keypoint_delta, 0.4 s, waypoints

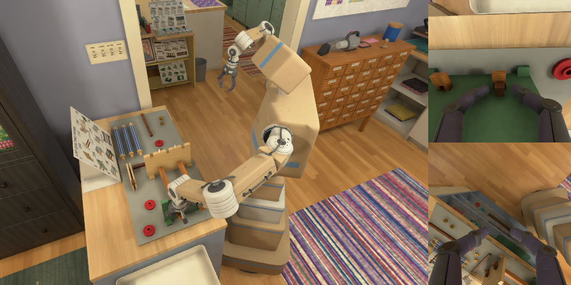R 90 796 1318, -17 99 3, 84 16 -52, 34, tips 0 -26 146, 0 25 147. L -129 1034 623, -9 96 27, -91 3 -42, 35, tips 0 26 146, 0 -25 147. Base. Camera 1116, 2 69 73, 100 -3 0

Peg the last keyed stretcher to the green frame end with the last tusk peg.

R475559618495500493485496465t500500500i500500500 L548362510496500474487508472i500500500
